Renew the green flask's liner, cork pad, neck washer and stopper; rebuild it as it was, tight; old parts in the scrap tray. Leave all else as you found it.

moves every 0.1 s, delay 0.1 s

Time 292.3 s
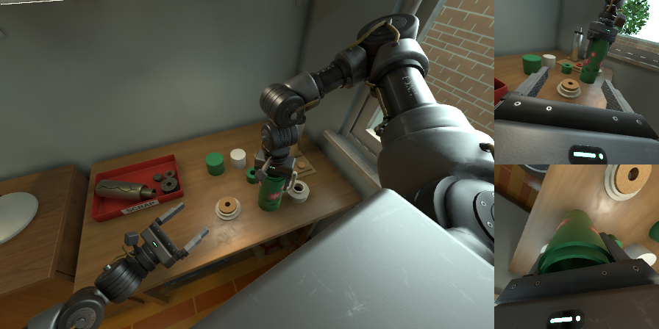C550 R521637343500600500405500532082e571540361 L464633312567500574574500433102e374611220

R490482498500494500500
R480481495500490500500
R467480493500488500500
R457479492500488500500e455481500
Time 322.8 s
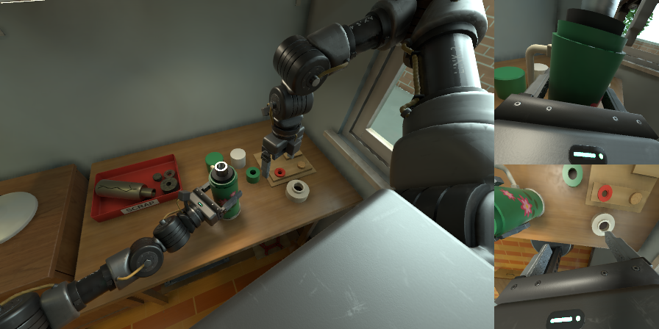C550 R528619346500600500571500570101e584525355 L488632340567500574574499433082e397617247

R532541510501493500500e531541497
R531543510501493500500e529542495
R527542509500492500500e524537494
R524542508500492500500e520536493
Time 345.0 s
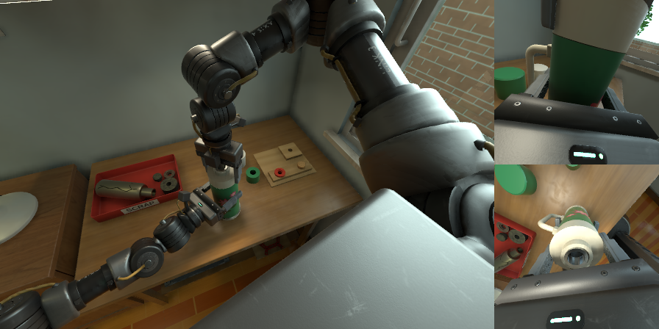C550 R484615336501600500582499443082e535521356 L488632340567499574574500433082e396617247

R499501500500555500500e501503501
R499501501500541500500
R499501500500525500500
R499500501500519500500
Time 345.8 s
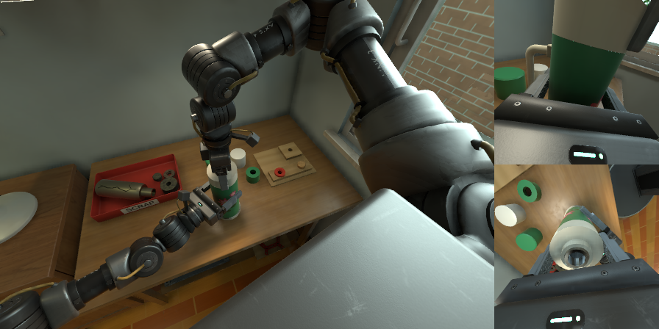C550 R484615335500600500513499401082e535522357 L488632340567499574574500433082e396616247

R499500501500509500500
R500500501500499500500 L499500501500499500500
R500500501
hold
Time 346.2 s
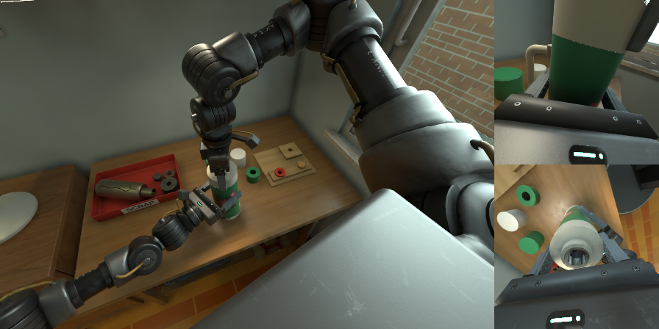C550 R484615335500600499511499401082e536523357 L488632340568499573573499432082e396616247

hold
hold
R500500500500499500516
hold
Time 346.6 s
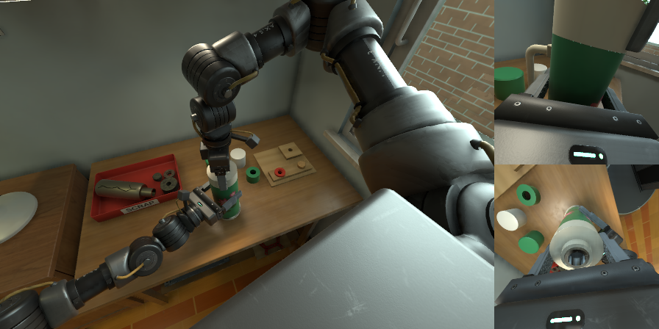C550 R484615335500600499512499401083e536523357 L488632340568499573573499432082e396616247

hold
hold
R499497500
R500487500
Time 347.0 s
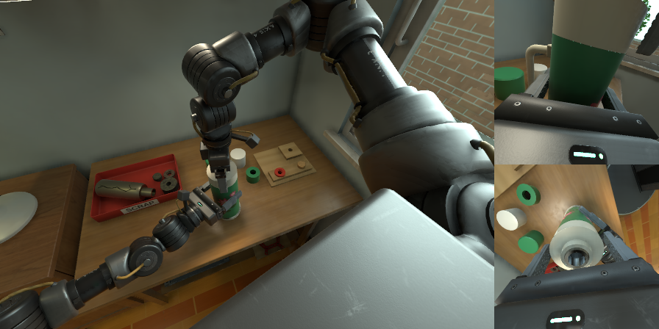C550 R484615335500600499512499401098e536522357 L488632340568499573573499432082e396616247

R500478500
R500473500e506478493
R501476501500497500500e505474490
R503484502500491500500e505478491
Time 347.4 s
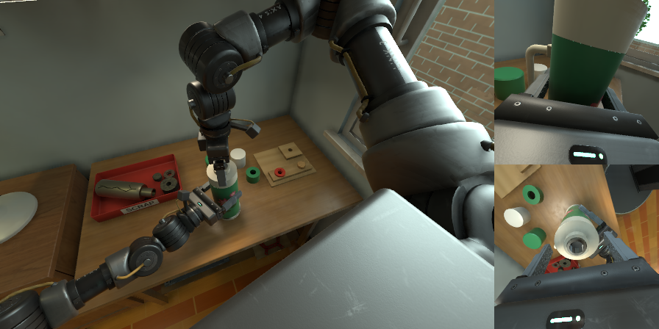C550 R484605335500600499514499401098e538514354 L488632340568499573573499432082e396616247

R508495503500485500500e509489496
R517505508500480500500
R526513514500477500500
R534521519500477500500
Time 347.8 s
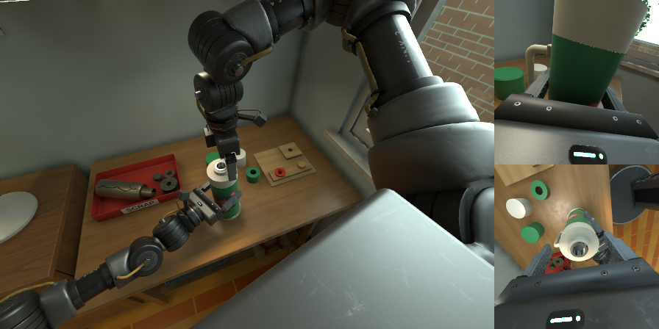C550 R491606339500600499540499408098e545513355 L488632340568499573573499432082e396616247

R538528523500479500464
R538533525501481500500
R537535526501482500500e534524507
R535536526500484500500
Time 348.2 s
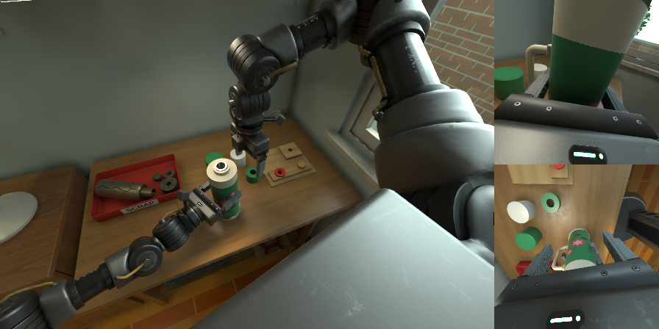C550 R506619349500600500564500424081e560523359 L488632340568499573573499432082e396616247

R533536526500485500500
R532537526501485500500e531533503
R531537526501485500500e531536502
R531538527501485500500e530538500
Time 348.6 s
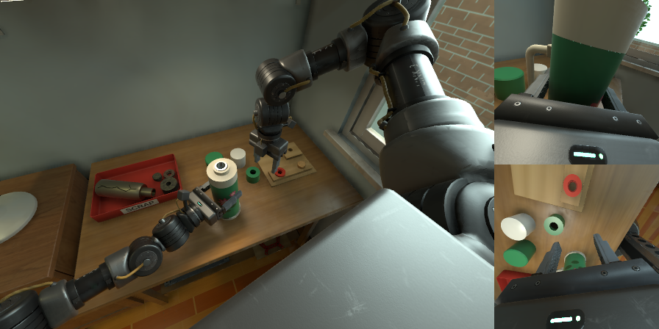C550 R520634360500600500579500439062e573536360 L488632340568499573573499432082e396616247

R530538526501484500500e525532498
R527538524500483500500e519528497
R522533521500483500500e515525497
R515525516501483500500e510521498
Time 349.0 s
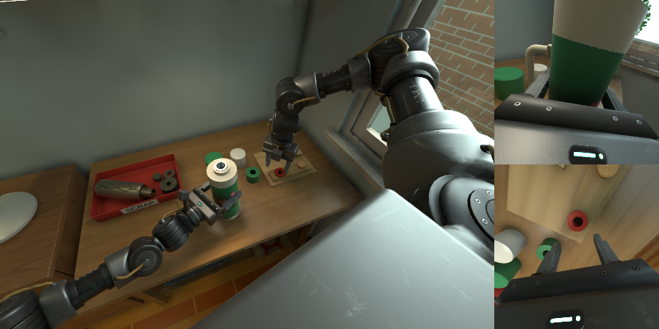C550 R531649370500600499592500460062e581548359 L488631340568499573573500432082e395615247

R508516510501486501500e505512498
R503508504
R501502500501498500500
hold
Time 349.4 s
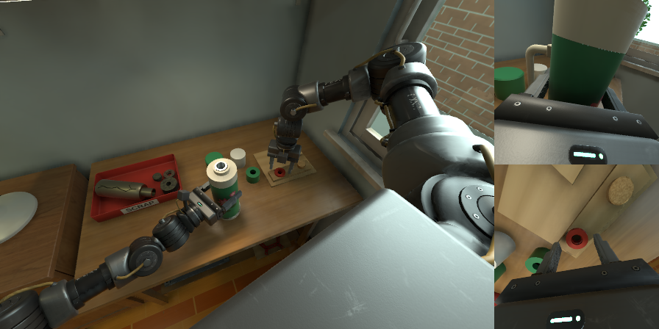C550 R533654373500600500596501472062e583552359 L488632340568499573573500432082e396616247

hold
hold
L500500500
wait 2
R500505501
R500510501
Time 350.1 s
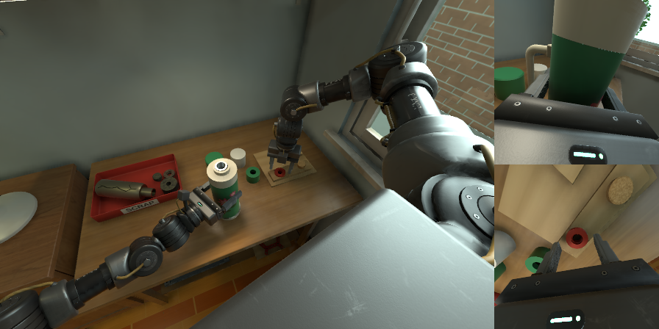C550 R533655373500600501596501472062e583552359 L488632340568499573573500432082e396616247

R500512500
R500510500
R500506500
R500502499500500500473
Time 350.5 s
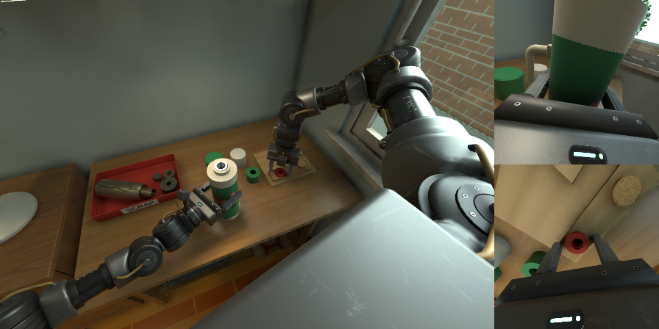C550 R533659373500600501596500472062e582554359 L488632340568499573573500432082e396616247

hold
hold
hold
hold
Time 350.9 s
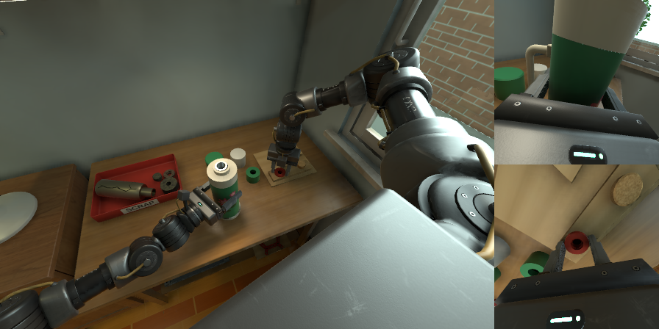C550 R533659373500600501596500472043e582554359 L488632340568499573573500432082e396616247

hold
R500498500
R499490500500499500492
R498481499500497500500
R494474497500491500500
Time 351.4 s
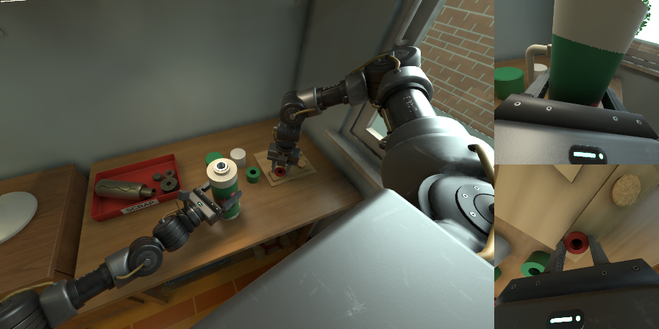C550 R533656373499600501596501473042e583552359 L488632340568499573573500432082e396616247

R489470493500485500500
R482463489499482499500
R477457486499483499500e485472503
R474454484500484500500e483470502
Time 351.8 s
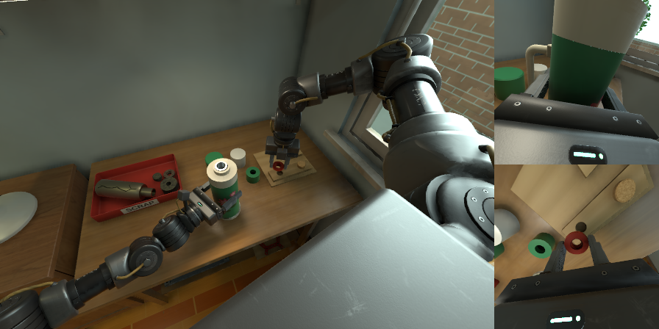C550 R528642370500600500600500493042e580543360 L488632340568499573573500432082e396616247

R473454482500485500500e482471501
R472456481499486500500e479472500
R470457480499486500500e474465498
R468458478500485500500e471462496
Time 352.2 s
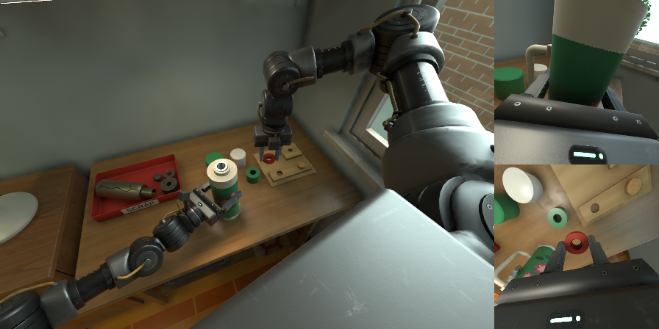C550 R516623362499600500599501515042e572530359 L488632340568499573573500432082e396616247

R467460477500485500500e468464494
R466463476499484500500
R465467474499483500500
R462471471500481500500e461467488
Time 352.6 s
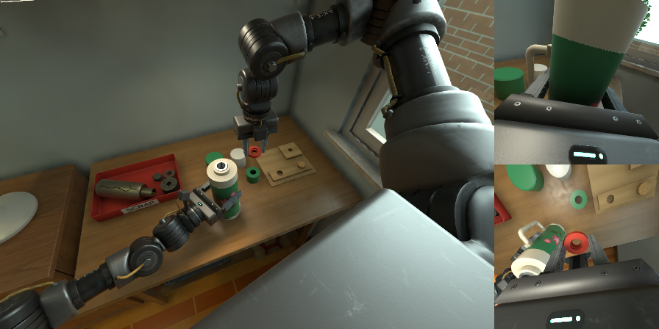C550 R503607352500600500593500537042e559517357 L488632340568499573573500432082e396616247

R462477470500479500500e459469486
R465487471500476500500e461479488
R470497474499475500500
R480504482499477500500
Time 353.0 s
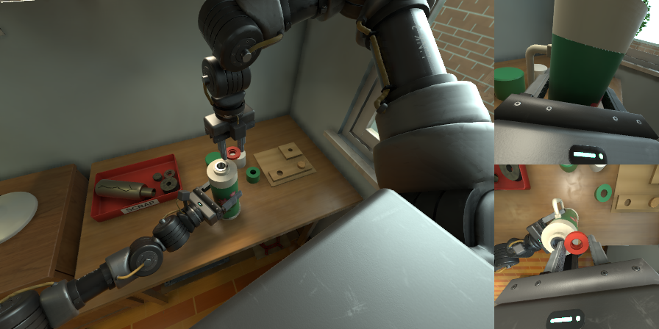C550 R488599339500600501576500565042e543507352 L488632340568499573573500432082e396616248

R488506490499481500500
R495504496500488501500
hold
hold
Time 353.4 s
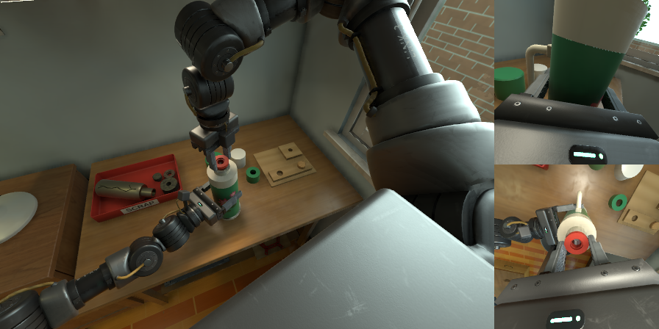C550 R483601335500600500559500581042e539508351 L488632340568499573573500432082e396616247

hold
hold
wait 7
R500501499
R500502499
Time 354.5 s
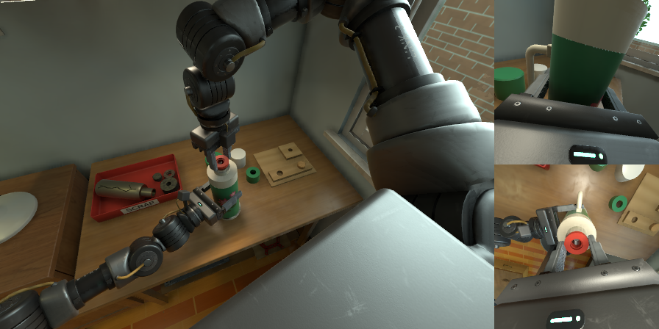C550 R483601335499600500560500580042e539508352 L488632340568499573573500432082e396616247

R499503500
R499504500
R500506500
R500506500
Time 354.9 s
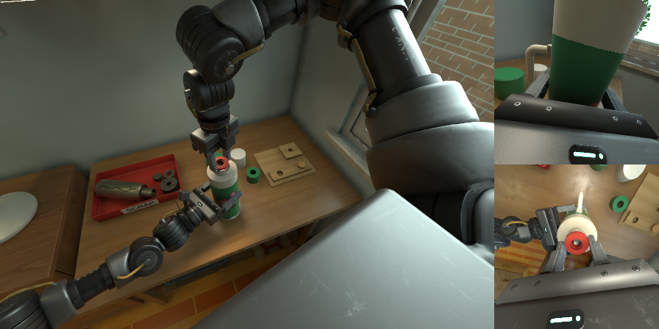C550 R483602335499600500560500580042e538509352 L488632340568499573573500432082e396616247

R501507500
hold
hold
R501507501
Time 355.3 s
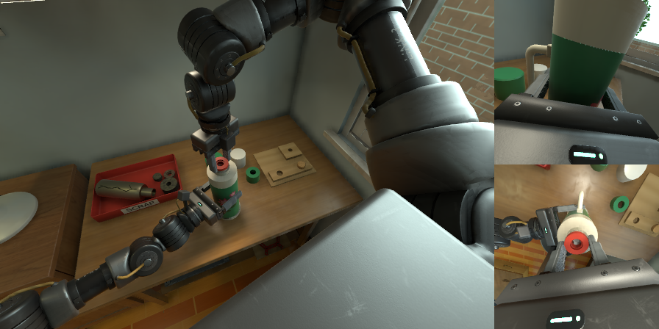C550 R483603335499600500559501580042e538510352 L488632340568499573573500432082e396616248

hold
hold
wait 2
R500502501
R501498501
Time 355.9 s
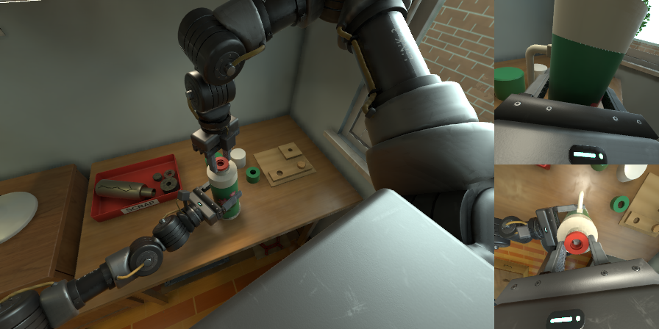C550 R483603335499600500559501580042e538510352 L488632340568499573573500432082e396616248

hold
hold
hold
hold
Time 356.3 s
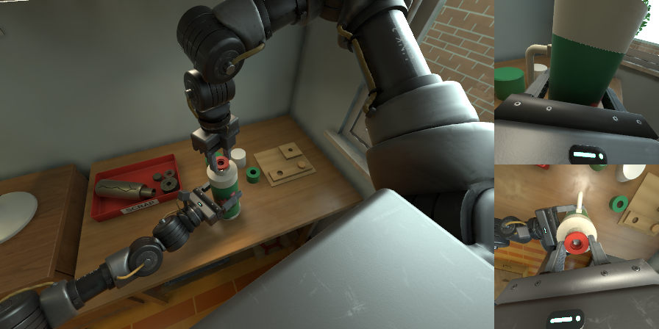C550 R483602335499600500560500580042e538509352 L488632340568499573573500432082e396616247

R500503500
R500505500
R500505500
R500504500
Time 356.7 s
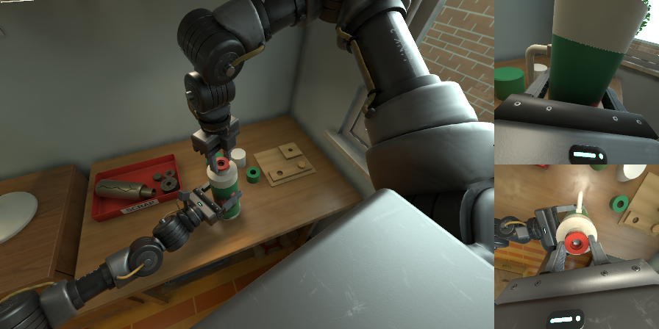C550 R483603335500600500560500580042e538510352 L488632340568499573573500432082e396616247

R500503500
hold
hold
hold
hold
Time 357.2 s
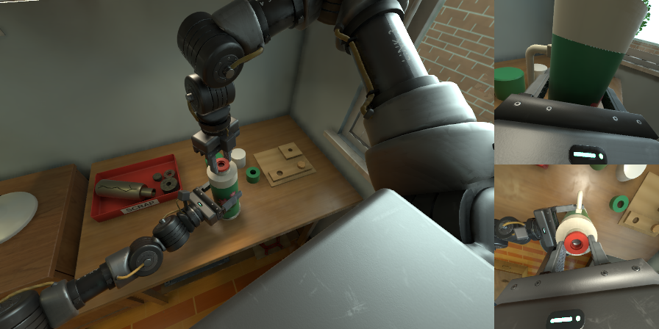C550 R483604335500600500560500580042e538510353 L488632340568499573573500432082e396616247

hold
hold
R500500500
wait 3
R500500500500500500515
hold
hold
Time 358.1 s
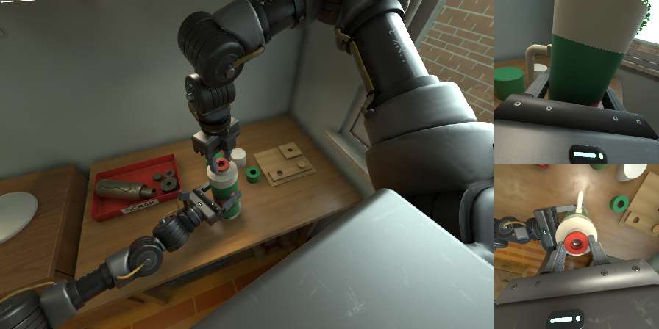C550 R484604335500600500560500580044e538510353 L488632340568499573573500432082e396616247

hold
R500498500500499500517
R500493500500498500500
R502489500500495500500
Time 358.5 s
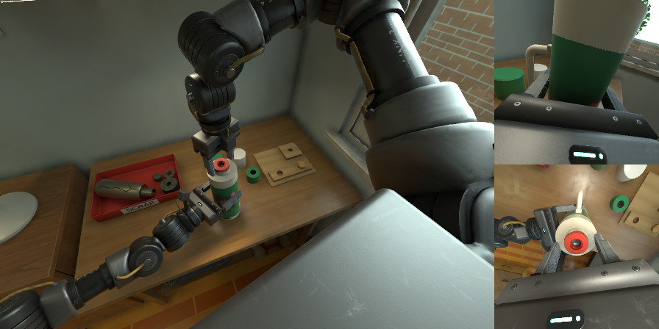C550 R484603335500600500559500581074e538510352 L488632340568499573573500432082e396616247

R507488501500488500500
R514490504500481500500
R522493509500477500500
R527499514500476499500
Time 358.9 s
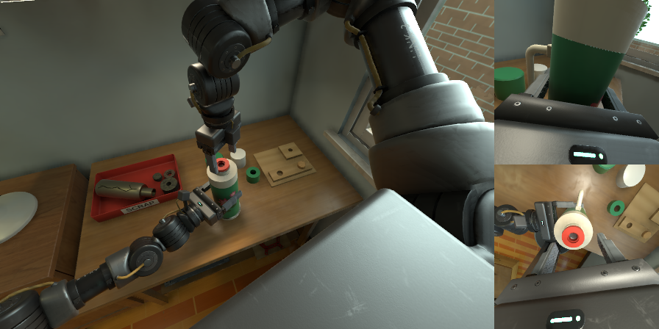C550 R488599337499600500541500591074e546507352 L488632340568499573573500432082e396616247

R528509518500477499500
R526519522500478500500e526513507
R524530526500479500500e522519509
R520537528500481500500
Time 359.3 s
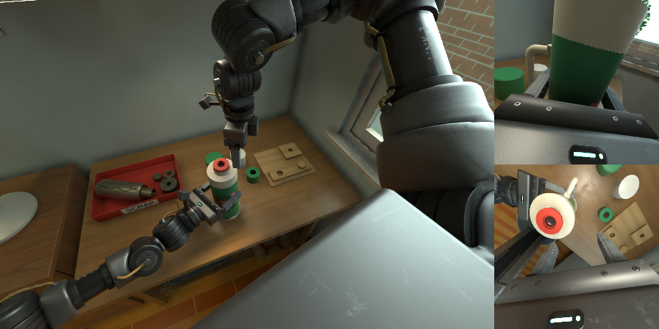C550 R499604345500600500510500600074e556512355 L488632340568499573573500432082e396616247

R516542527500482500500
R512544525500483500500
R509545525501484500500
R506546524501485500500e501536510
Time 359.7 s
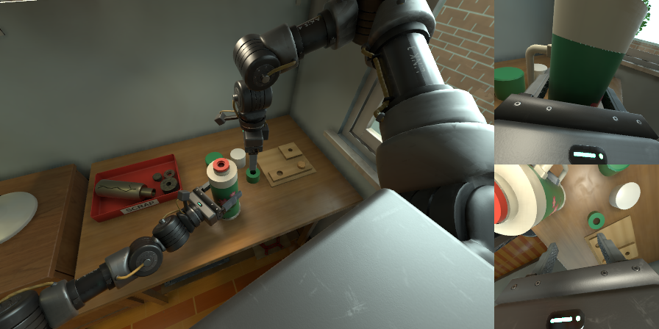C550 R505622356500600499484501599074e559525360 L488632340568499573573500432082e396616247

R505547523501485500500e499539509
R503546522500485500500e496534507
R501544520500484501500e493532505
R499538516501484501500e497532504
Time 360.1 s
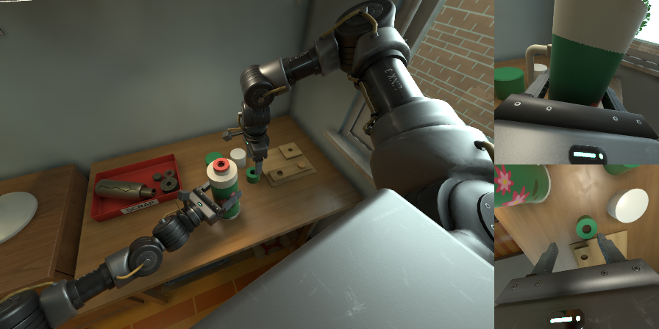C550 R507641366501600499463501593074e557540363 L488632340568499573573500432082e396616247

R499528510501485500500e498525503
R499517506501488500500
R499508502
hold
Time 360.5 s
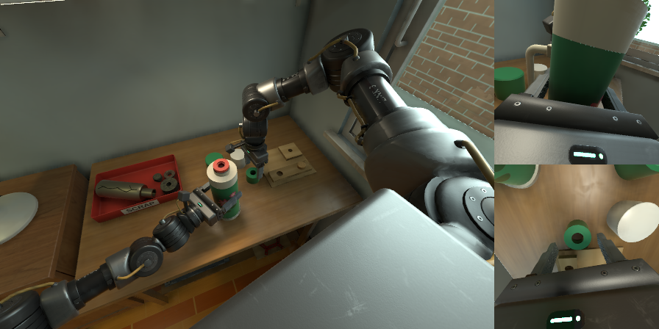C550 R506653370500600500445500584074e556548363 L488633340568499573573500432082e396616247

R500500500500500500500
hold
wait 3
R500509500
R500519501e499518501
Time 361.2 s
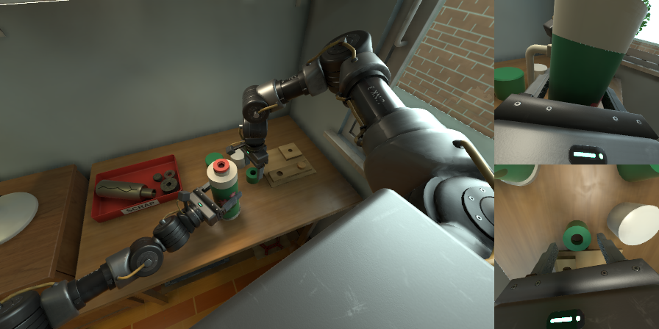C550 R506653370500600500445500584074e556549364 L488633340568499573573500432082e396616247

R500522500e500523500
R500518500
R500510500
R500504500500500500460
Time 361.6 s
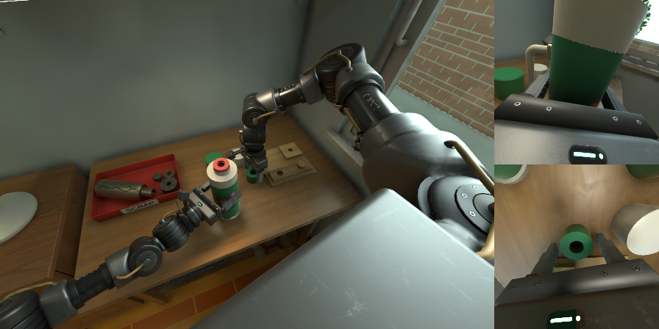C550 R507660370500600500445500584074e555555363 L488632340568499573573500432082e396616247

R499500500500500500460
R499500500500500500460
R500499500500500500460
R500500499500500500490
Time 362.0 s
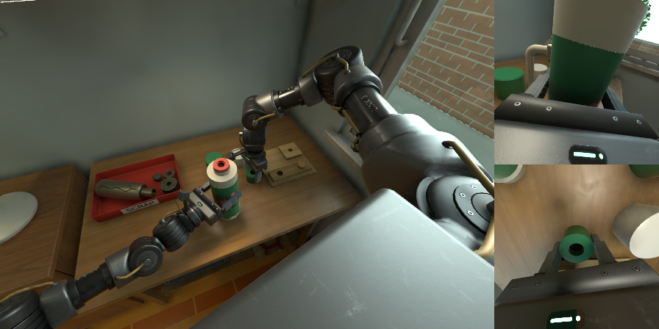C550 R506661370500600500445500584054e555555363 L488632340568499573573500432082e396616247

R500500499500500500490
R500498500500500500490
R500490500500499500500
R500480499500497500500
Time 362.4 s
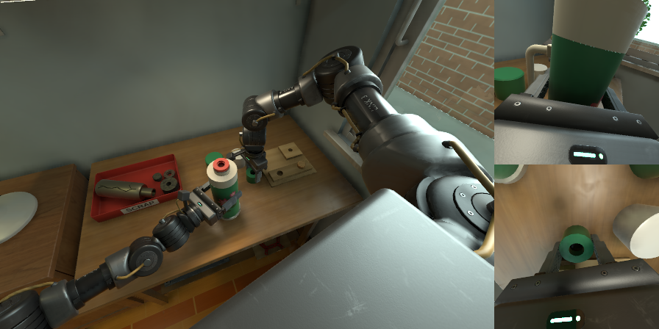C550 R507660370500600500445500584054e556554363 L488632340568499573573500432082e396616247

R500467497500493500500
R500457494500489500500
R500451491500487500500
R500449488500487500500
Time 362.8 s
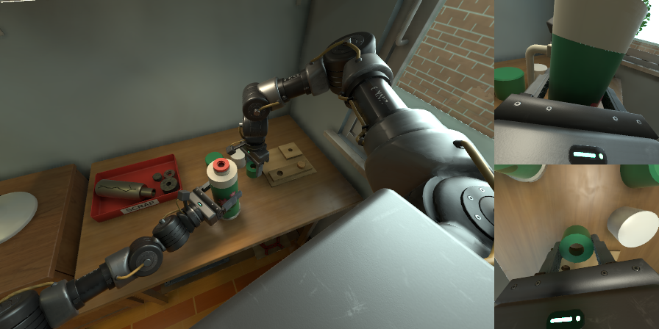C550 R507645369500600500436500576054e560544363 L488632340568499573573500432082e396616247

R499449485499487500500
R498449483499486500500
R497451481500486499500e500464492
R494451478500486499500e498462491
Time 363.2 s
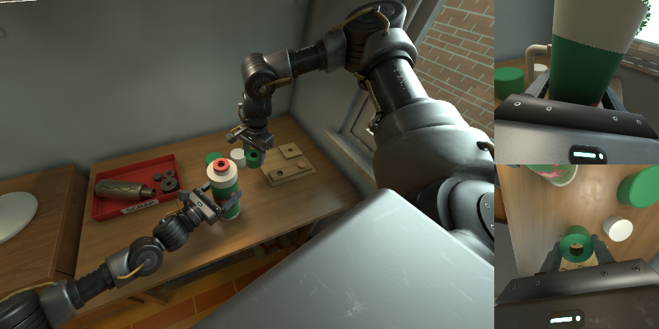C550 R506624362499600500422499562054e563530360 L488632340568499573573500432082e396616247

R491453475499485499500e493458488
R488455474499484500500e491459486
R483458472499482500500
R479463470499481500500
